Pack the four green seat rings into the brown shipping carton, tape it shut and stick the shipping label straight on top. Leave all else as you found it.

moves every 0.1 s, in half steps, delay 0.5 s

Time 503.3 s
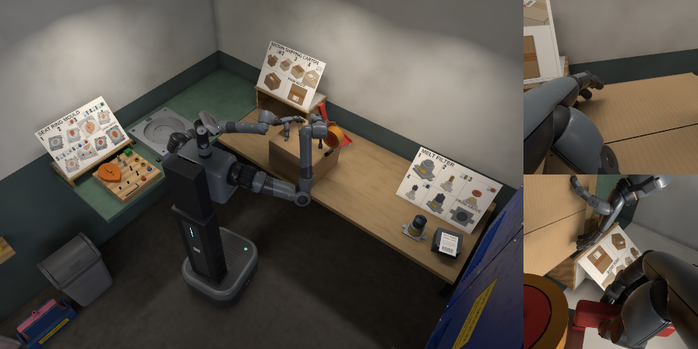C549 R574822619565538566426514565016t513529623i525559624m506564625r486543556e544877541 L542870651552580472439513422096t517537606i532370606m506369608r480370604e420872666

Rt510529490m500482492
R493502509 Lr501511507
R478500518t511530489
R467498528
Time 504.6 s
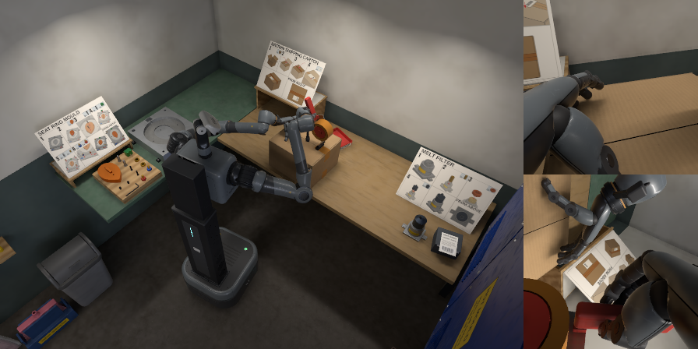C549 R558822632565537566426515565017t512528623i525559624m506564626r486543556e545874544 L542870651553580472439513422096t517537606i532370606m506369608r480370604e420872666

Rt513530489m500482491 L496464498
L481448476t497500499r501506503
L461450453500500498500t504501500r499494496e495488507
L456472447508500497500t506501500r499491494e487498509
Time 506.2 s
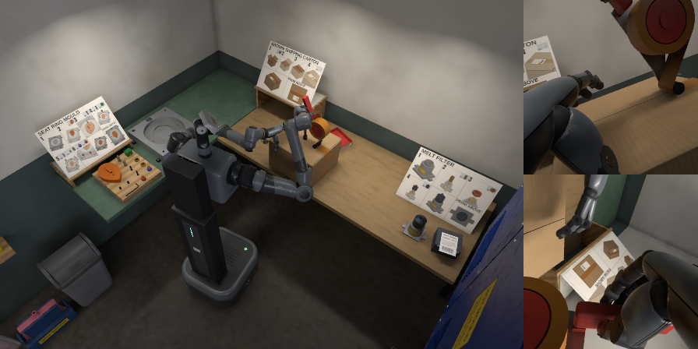C549 R556821634565537566425515565017t514528623i525559624m506564625r486543556e545873544 L527868631559581503437548439096t516537606i532370606m506369608r479369604e416872668

L487534474527504495500e506500497
L492540483518502498500e505506494
L497542492508502499500e498512496
L500544498502502500500e496514496
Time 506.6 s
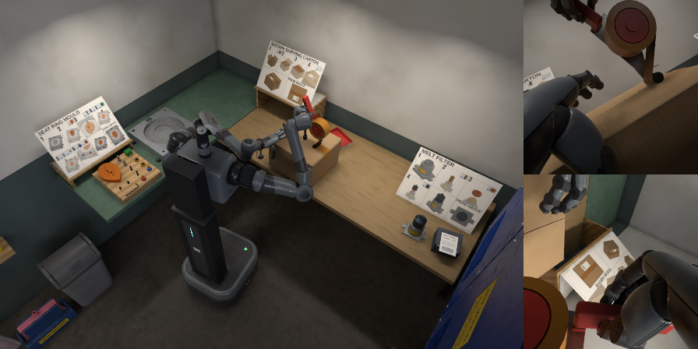C549 R556821634565537566425516565017t514528623i525559624m506564625r486543556e545873544 L523875624563574521438565456096t516537606i532370606m506369608r479369604e416871669

Rt516531488 L500542500e496514496
L500526500500500500500
hold
L502506502m500502501
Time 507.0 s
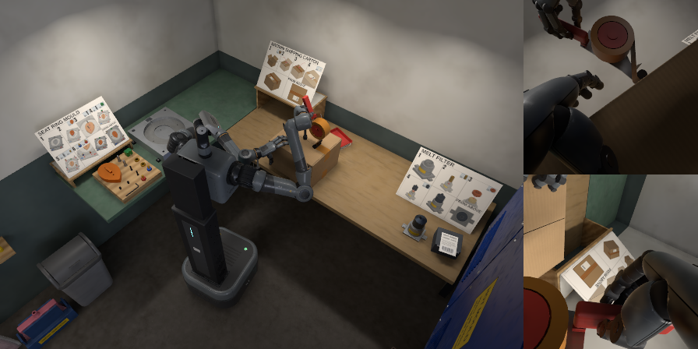C549 R556821634565537566425516565017t514528623i525559624m506564625r486543556e545873544 L520882620567567532440574470096t516537606i532370606m506369608r479369604e417872668

Li500503502
Lm500503502
Li500504502m500504502r500501501e489534491
Li500504503e478566477
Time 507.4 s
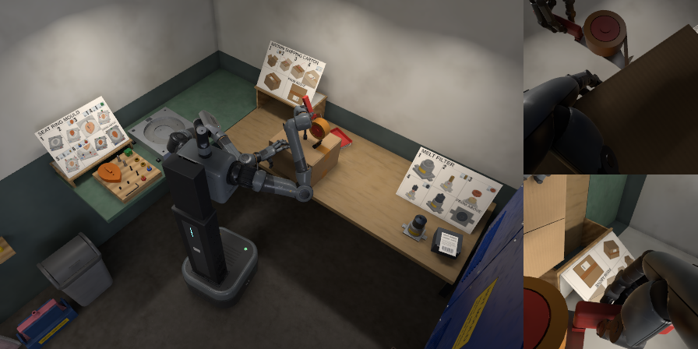C549 R556821634565537566425516565017t515528624i525559624m506564625r486543556e545873544 L520889620567566533440575471096t516537606i532368605m506367606r479369604e416874667

L502506500m500505502e475578469
Li499504503e476576463
Li499505503m500505503r500501501e475576457
Lr500502501e475572451
Lm500505503e476570447
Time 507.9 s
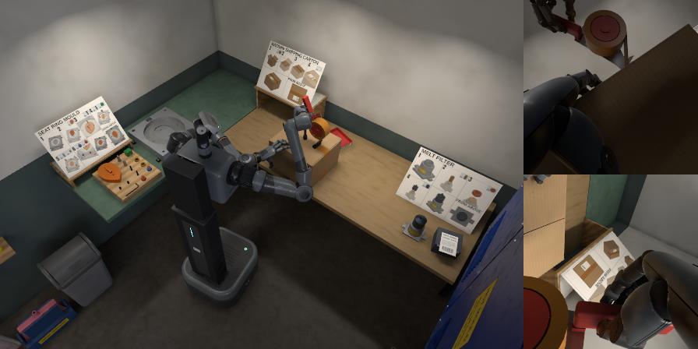C549 R556821634565537566425516565017t515528624i525559624m506564625r486543556e545873544 L520889620567566533440575471096t516537606i532368605m506367606r479369604e415877667

Li499505504e476564441
Lm500506503e483544456
hold
L502508502i499505504r500501500
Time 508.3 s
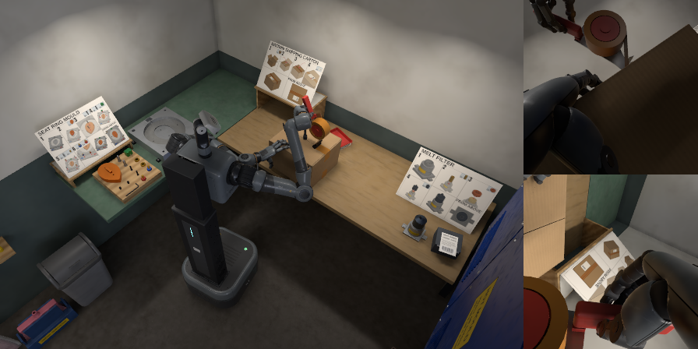C549 R556821634565537566425516565017t515528624i525559624m506564625r486543556e545873544 L520889620567566533440575471096t516537606i532369605m506368606r479369604e410893659

Li499506504
Lm500506503
R502506502
R493508511500500502500
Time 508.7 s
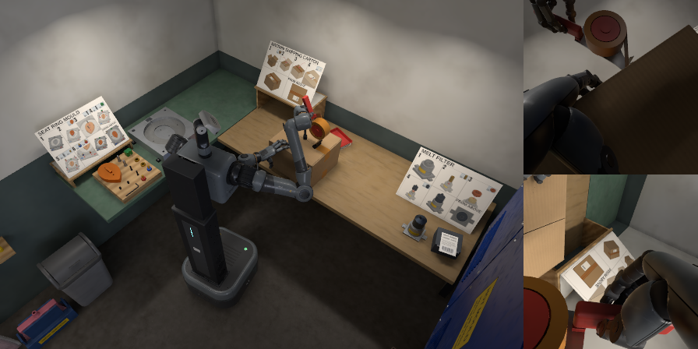C549 R556821634565537566425516565017t515528624i525559624m506564625r486543556e545872544 L520888620568566533440575471096t516537606i532369606m506368607r480370604e405905649

R481510522498500500500 Lm500506503
R475512527496500498500 Lr500500501
R473512529496500498500
R473512529498500500500
R471508529500498502500t517532487i499488495m500481490 Li499506504
R468508531
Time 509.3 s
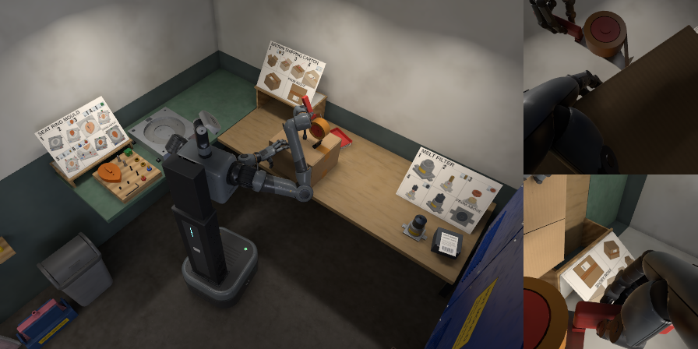C549 R555822635565537566425517565017t515528624i525559624m506564625r486543556e546872544 L520888620568566533441575471096t516537606i532370606m506368607r480370604e405906648

R468506531
R468506531504498504500 Lr500500499
R468508533504496504500
R470508533 Lm500507504
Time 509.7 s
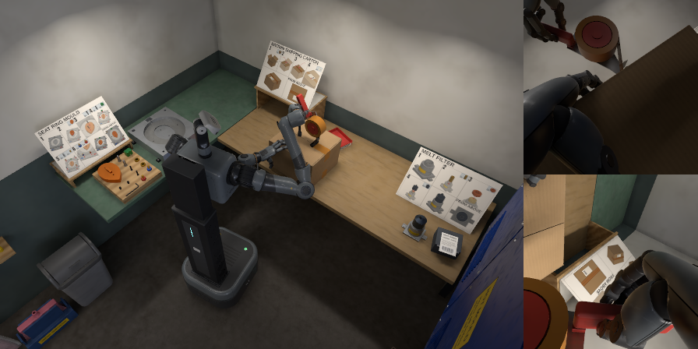C549 R550823639567537564427522564017t515528624i525559624m506564625r486543556e547868545 L520888620568566533441575471096t516537606i532370606m506369607r480370604e405906648

R470508531504496504500
R468506531
R468506531 Li499507504
R479506522
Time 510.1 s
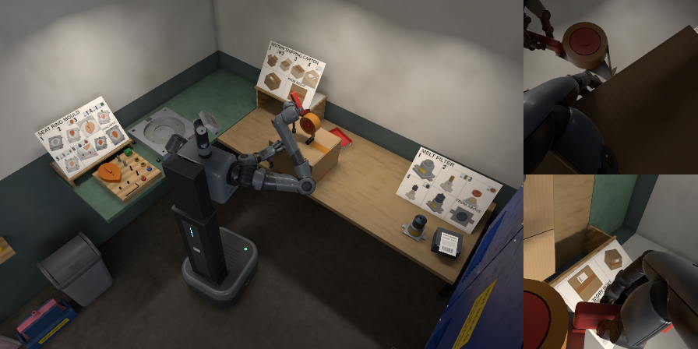C549 R543823646567537564426523563017t515528624i525559624m506564625r486543556e548864548 L520888620568566533441575471096t516537606i532370606m506369607r480370604e405906648

R493506511503498506500
hold
Lm500506503
hold
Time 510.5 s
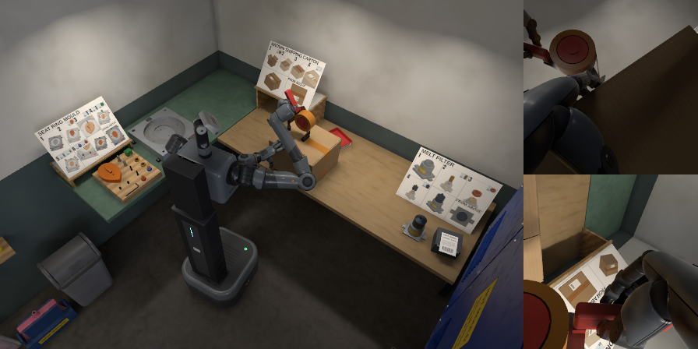C549 R535824653566537566425524562018t515528624i525559624m506565625r486543556e549861552 L520888620568566533441575471096t516537606i532370606m506369608r480370603e405906648

R490504513
R477502526
R466502532502498504500 Li499506504
R464506534
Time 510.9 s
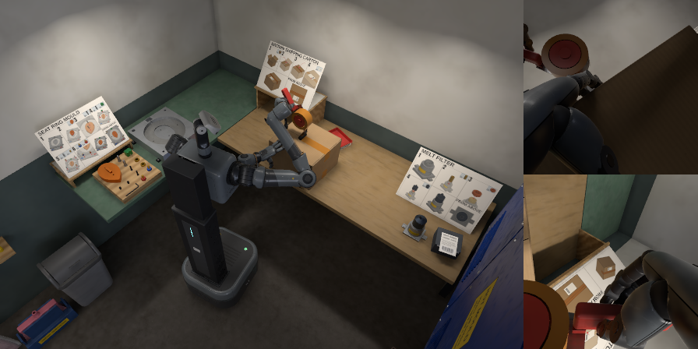C549 R533824655565537566424523561018t515528624i525559624m506565625r486543556e549860555 L520888620568566533441575471096t516537606i532370606m506369608r480370603e405906648

R466506534504498504500
R466506534503496506500
R464506536 Li499506504m500506502
R464508536504496504500i499489496m500480490
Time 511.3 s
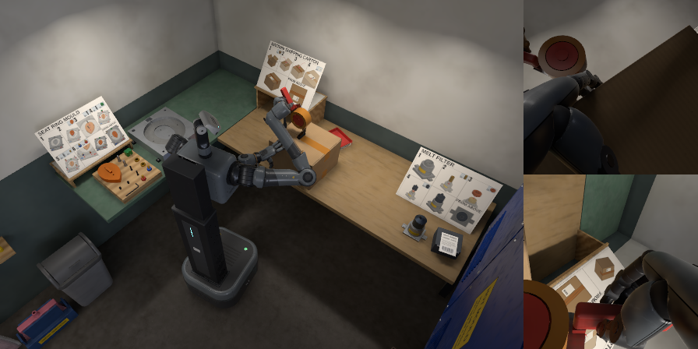C549 R531824657565537566424523561018t515528624i525559624m506565625r486543556e549858557 L520888620568566533441575471096t516537606i532371606m506369608r480370603e405906648

R464508536
R464508536
R462504536500498502500 Li499506504
R458502537494496495500
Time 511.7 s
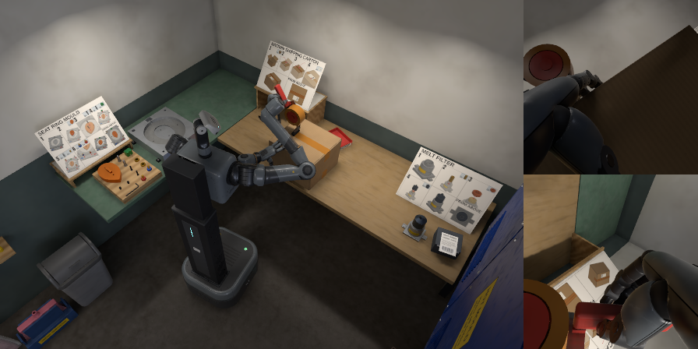C549 R522824664564537567423524560018t515528624i525559624m506565625r486543556e548856565 L520888620568566533441575471096t516537606i532370606m506369608r480370603e405906648

R453496541487498487500
R449494545482500478500 Lm500506503
R449496545481500476500
R449494539481500472500t496527490i498480493m500494497
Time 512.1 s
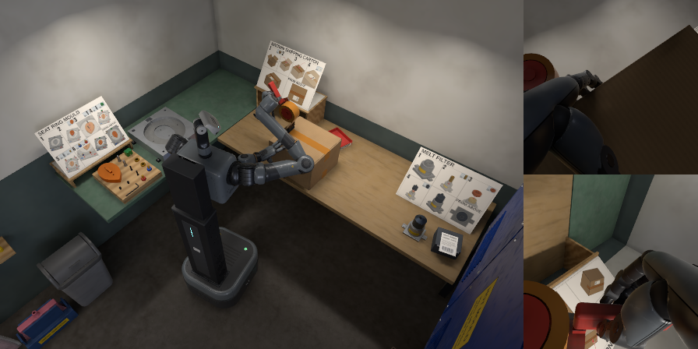C549 R514824672563537568423524559018t514528624i525559624m506565625r486543556e547854573 L520888620568566533441575471096t516537606i532370606m506369607r480370603e405906648

R459510528479500471500t485522492i498476491m500501501
R465528524479498471500t484522492
R469540525479498469500t484523491
R469542525479500469500
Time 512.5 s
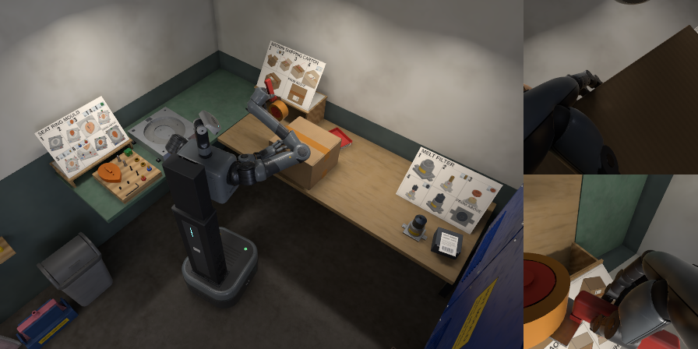C549 R506824679566537566425536555015t524528624i525561625m506559624r486543556e542845587 L520888620568566533441575471096t516537606i532370606m506369607r480370603e405906648

R467544522477500471500t488525490i498478492m500494497
R467544522477500471500
R467544522477500469500t489527489m500493497
R469544523477500469500 Lm500506504
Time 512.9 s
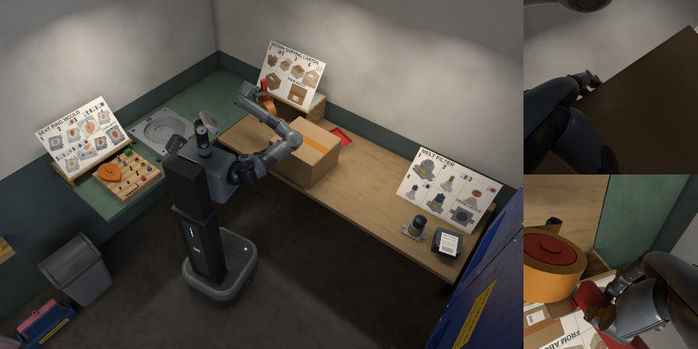C549 R495827687574532560436562546010t534533623i525565626m506554621r486543556e533837599 L520888620568566533441575471096t516537606i532370606m506369607r480370603e405906648

R474546519477500471500
R478550514475500471500t489527489e452488529
R487556509475500469500e460478520
R494560503477500469500t488527489i499479492m500492497e464468512 Lm500506503
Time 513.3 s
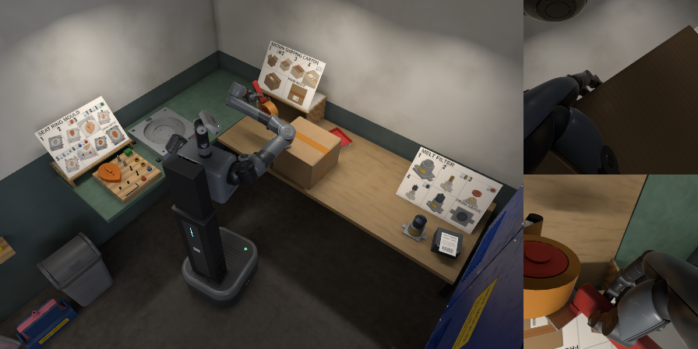C549 R489837693580525555452580534013t528531623i525564626m506557622r486543556e524834608 L520888620568566533441575471096t516537606i532370606m506369607r480370603e405906648

R498562502477500469500e462476514
R498560500475500469500e458482515
R498562502475500471500e454490517 Li499505504
R498560502477500471500e450490516
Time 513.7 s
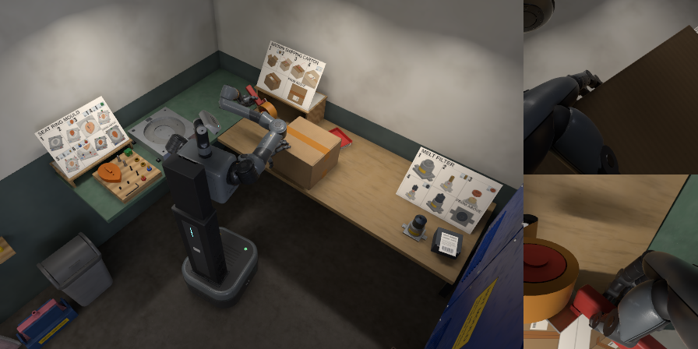C549 R484845697584517552468592521014t526531623i525564626m506558622r486543556e514832615 L520888620568566533441575471096t516537606i532370606m506369608r480370603e405906648

R498540500484498480500t492528488i499480493e462490512
R500514498
R502500498496500498500
hold
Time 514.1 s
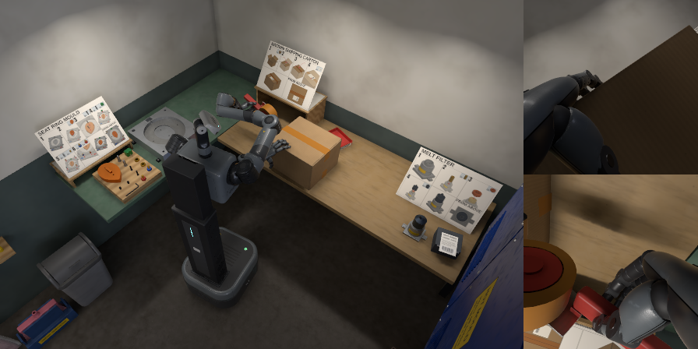C549 R482860697587505549493600503015t521530624i525564625m506559623r486543556e506827618 L520888620568566533441575471096t516537606i532370606m506369608r480370603e405906648

hold
R500498500498500498500
Li499506504
R500498498
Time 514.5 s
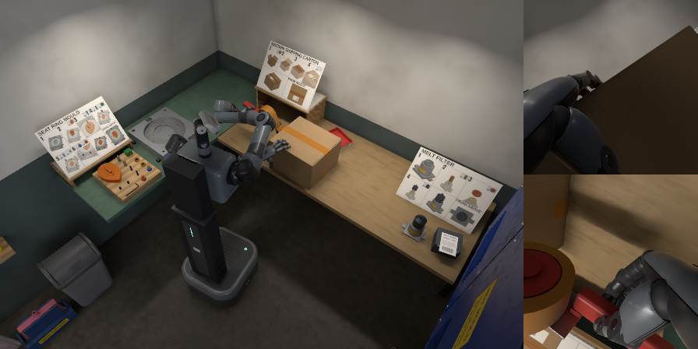C549 R482868698587498550506600492016t519530624i525563625m506560623r486543556e499825620 L520888620568566533441575472096t516537606i532370606m506369608r480370603e405906648

R500498496
hold
Li499506503
Lm500506502
hold
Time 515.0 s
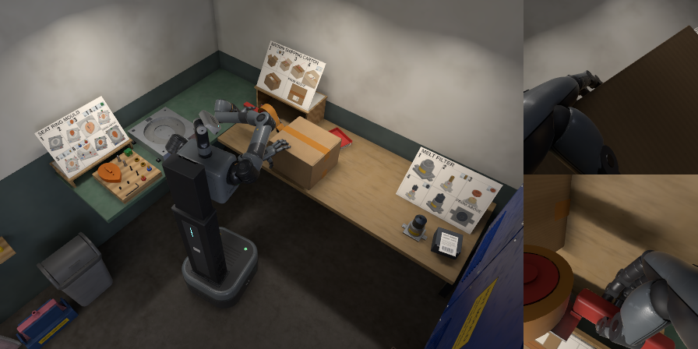C549 R482868698587499549506599491016t516530623i525563625m506561624r486543556e499825620 L520888620568566533441575471096t516537606i532370606m506369608r480370603e405906648

R502506502496500496500
R499524508493500495500 Lm500506503
R498538514491498495500
R498544516491498493500
R498544516491498493500
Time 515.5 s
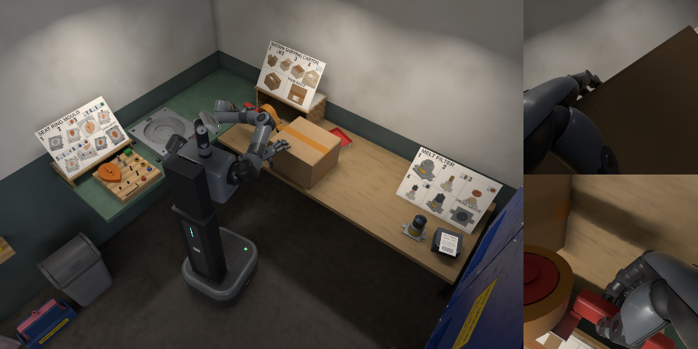C549 R482868697587499549506599491016t516530623i525563625m506561624r486543556e499825620 L520888620568566533441575471096t516537606i532370606m506369607r480370603e405906648

R498544516489498495500t498527489 Li499506504
R501538510491498495500
R508524499494498495500
R511508491 Lm500506504
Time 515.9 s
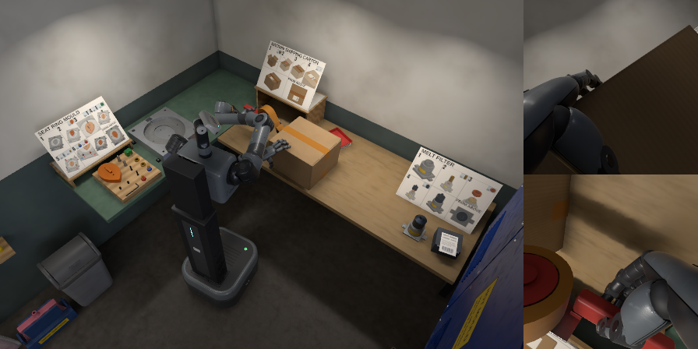C549 R482874700587499550509599487016t516530623i525563625m506561624r486543556e497828622 L520888620568566533441575471096t516537606i532370606m506369607r480370603e405906648

R509502491498500498500
hold
Li499506505
hold
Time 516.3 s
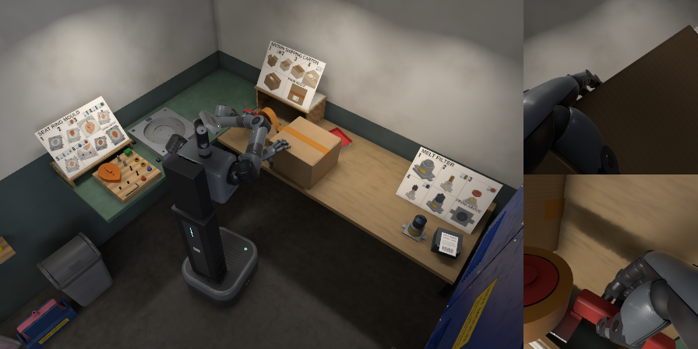C549 R482883703586499551512597481016t516530623i525563625m506561624r486543556e493834624 L520888620568566533441575471096t516537606i532370606m506369607r480370603e405906648

R504498498
R509498495
R511498491500502498500
R511498489
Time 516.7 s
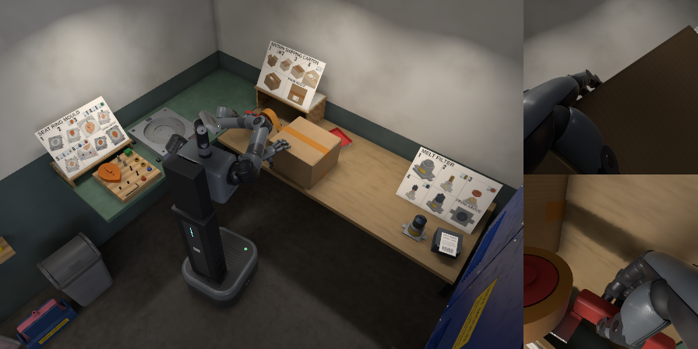C549 R483884701586499551512597481016t516530623i525563625m506561624r486543556e494834624 L520888620568566533441575471096t516537606i532370606m506369607r480370603e405906648

R509498489500502498500 Li499506504
R509498493
Lm500507503
R509498495t500528489m500489496
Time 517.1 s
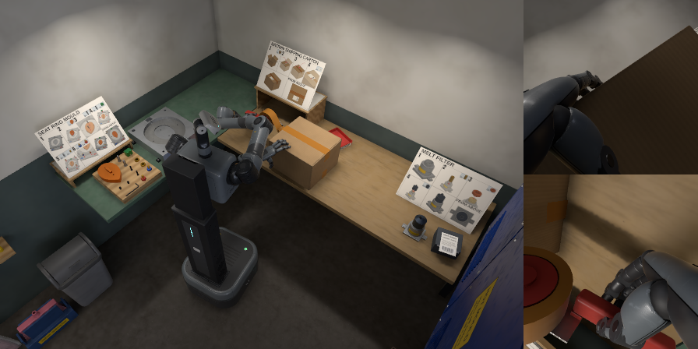C549 R484884701586499551512597481016t516530623i525563625m506561624r486543556e495834624 L520888620568566533441575471096t516537606i532370607m506369608r480370603e405906648

hold
Li499507503
R511494495 L502510500m500506502
R513482493
R515472492t502528489i499480492
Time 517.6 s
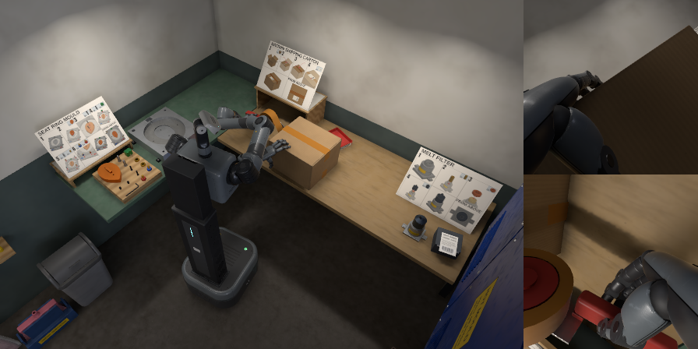C549 R485884699586499551512598482016t514529623i525563625m506561624r486543556e497833623 L520888620568566532441575472096t516537606i532370607m506369608r480370603e405906648

R513468491 Li499506504
R513468493m500491497e507476491
R511468495 Lm500506503
R511468495498502498500
R509468495 L500508504i499506505
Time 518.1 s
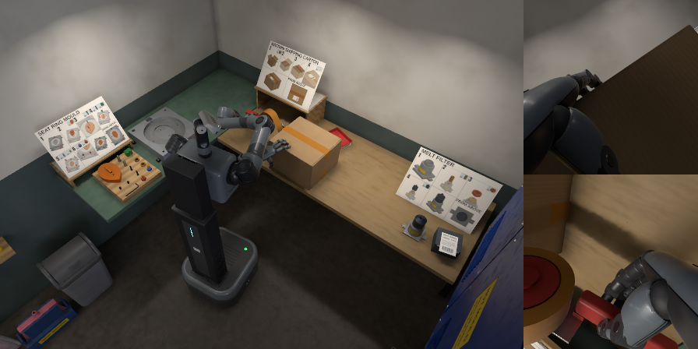C549 R485883699586499551512598482016t514529623i525563625m506561624r486543556e498833623 L520888620568566532441575472096t516537606i532370606m506369607r480370603e405906648

R506468497m500494498
R504468496 Lm500506504
R504472498
R504484498
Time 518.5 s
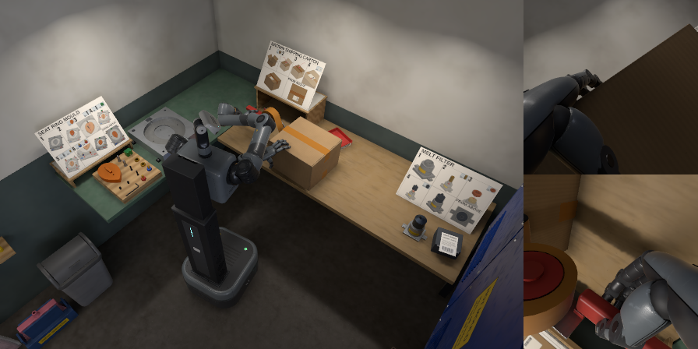C549 R487875699586499550512598482017t516528624i525563625m506559624r486543556e499829621 L520888619568566532440575472096t516537606i532370606m506369607r480370603e405906648

hold
hold
R502486498 L502510502498498504500
R502474496
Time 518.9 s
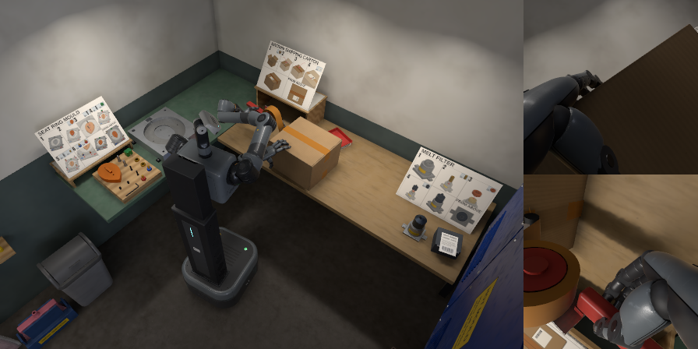C549 R487869698587499550511598483017t518528624i525564625m506558624r486543556e500826620 L520888619568566532440575472096t516537606i532370606m506369607r480370603e405906648

R502470496e497478494
R502472498t496530489m500495499e493472491 Lm500506503
R500472498e491472491
R500472498e491474491 Li499507504
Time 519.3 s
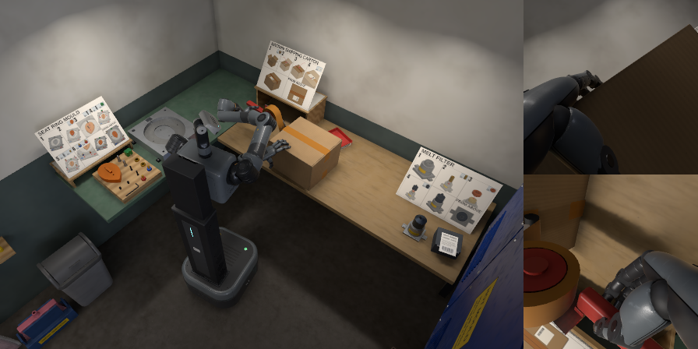C549 R487868698587499550511598483017t518528624i525564625m506558624r486543556e500825620 L520888619568566532440575472096t516537606i532370606m506369608r480370603e405906648

R502472496e493478493
R502474496e497484494 Lm500507502
R498482500m500492497
hold
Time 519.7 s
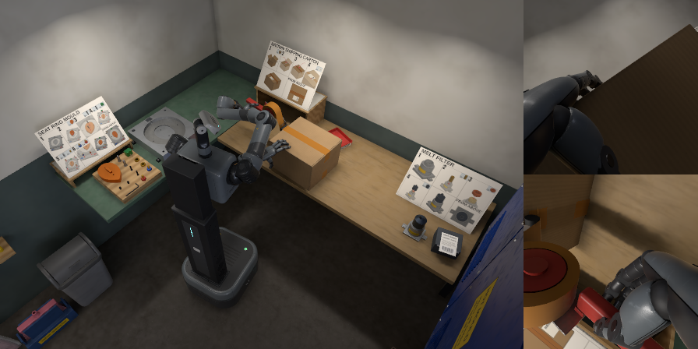C549 R487863698587499550511598483017t518528624i525564625m506558624r486543556e499821619 L520888619568566533440575472096t516537606i532370606m506369608r480370603e405906648

Lm500506503
hold
R500500502 Li499506504
R489510511
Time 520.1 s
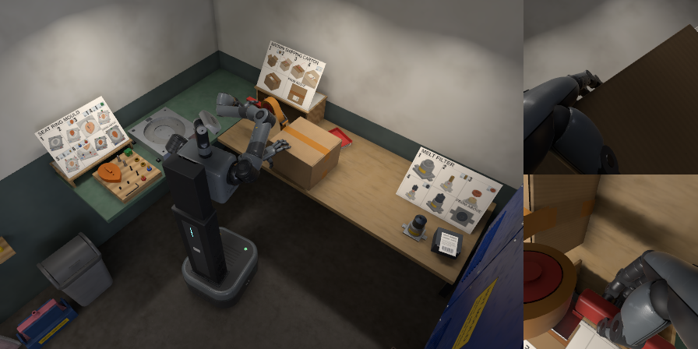C549 R487857697587499550511598482016t515529624i525564625m506561625r486543556e498817617 L520888619568566533441575472096t516537606i532370606m506369607r480370603e405906648

R477522522
R482536520t501528489m500491496
R497544510
R506550503
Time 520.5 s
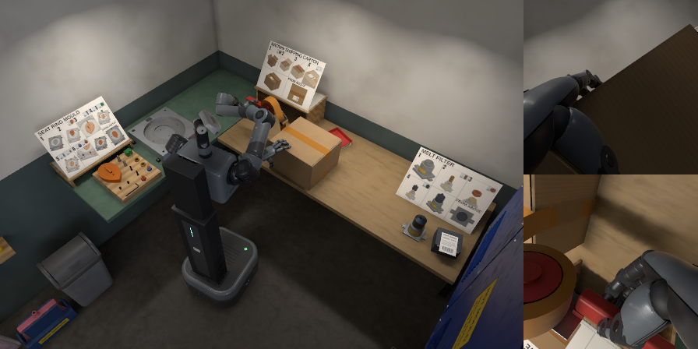C549 R487857698587499550512598482016t515529624i525564625m506561625r486543556e498816617 L520888619568566532440575472096t516537606i532370606m506369607r480370603e405906648

R508546501
R506528501
R502510500 Lm500506504
hold
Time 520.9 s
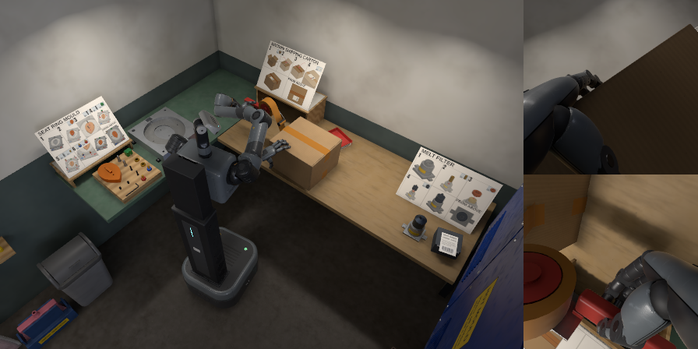C549 R484863701587499550512598482016t515529624i525564625m506561625r486543556e494820620 L520888619568566532440575472096t516537606i532370606m506369607r480370603e405906648

hold
Li499506505
R500496498
R499492490
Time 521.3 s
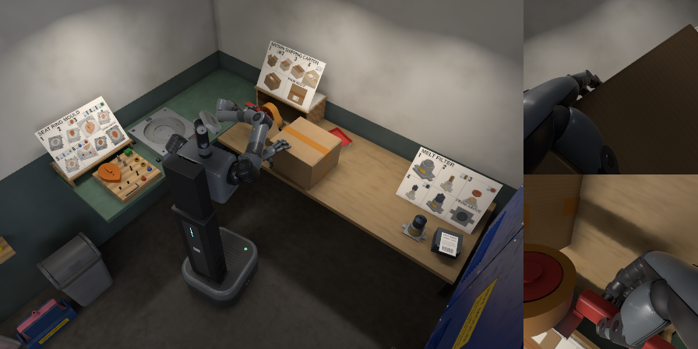C549 R485871702587499550512598482016t515529624i525564625m506561625r486543556e494825622 L520888619568566532441575472096t516537606i532370606m506369607r480370603e405906648

R498488484
R504490482 Li499507504
R510496485 Lm500506503
R509500493t502528489
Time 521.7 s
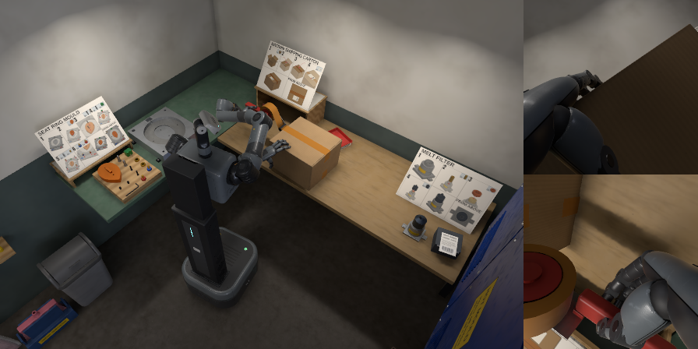C549 R485871702587499550512598482016t515529624i525564625m506561625r486543556e494825622 L520888619568566533441575472096t516537606i532370606m506369608r480370603e405906648

hold
hold
hold
R491494511 Li499507504
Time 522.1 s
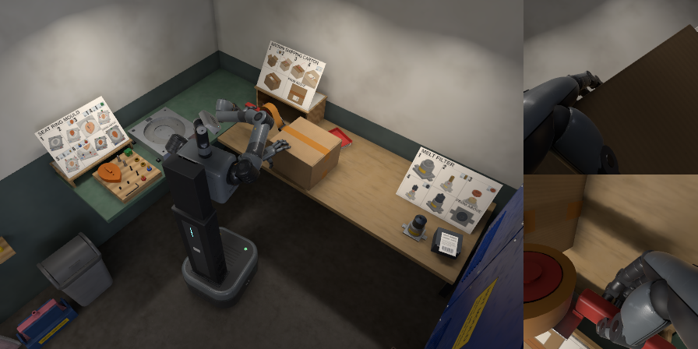C549 R485869698587499550512598482016t515529624i525564625m506561625r486543556e496823620 L520888619568566533441575472096t516537606i532370607m506369608r480370603e405906648

R477484526500500500500e465498508
R468464531505500507500
R469446527511500511500 Li499506504
R473436523515500514500 Lm500506502
R477442522513498512500
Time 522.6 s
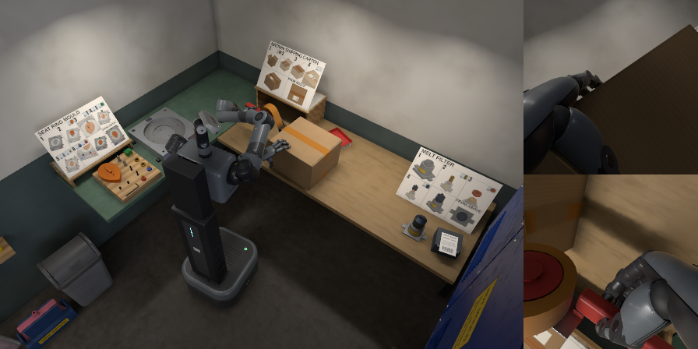C549 R485869698587499550512598482016t516529624i525564625m506561625r486543556e497823620 L520888619568566533441575472096t516537606i532370606m506369608r480370603e405906648

R486462515507498507500
Ri498478492m500493498
hold
hold
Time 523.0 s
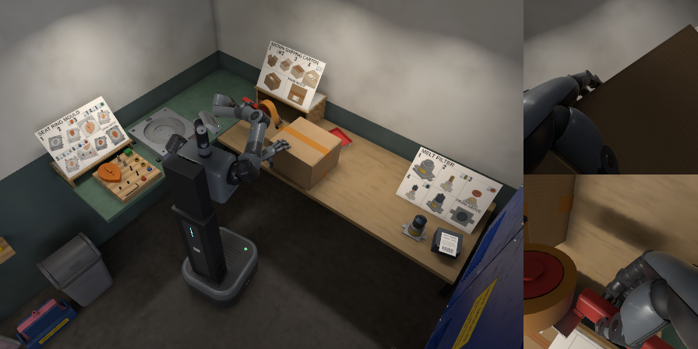C549 R480862704587501550506599487016t517529624i525564625m506560624r486543556e491821621 L520888619568566533441575472096t516537606i532370606m506369608r480370603e405906648

hold
Re496494498
Re487476492
Re475460487
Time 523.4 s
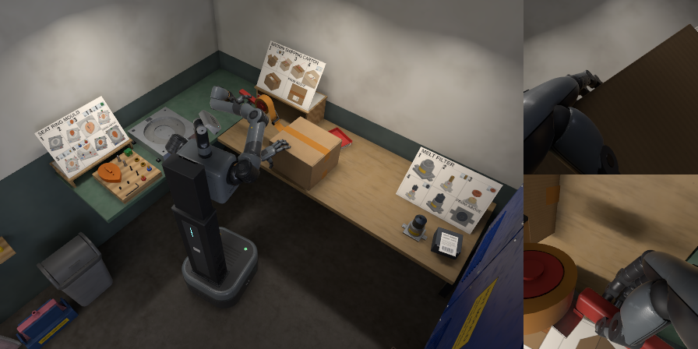C549 R476854707586504550499600494016t517529624i525564625m506560624r486543556e490819621 L520888619568566533441575472096t516537606i532370606m506369607r480370603e405906648

Re468456484 Lm500505503
Re462456482
Re468464484
hold
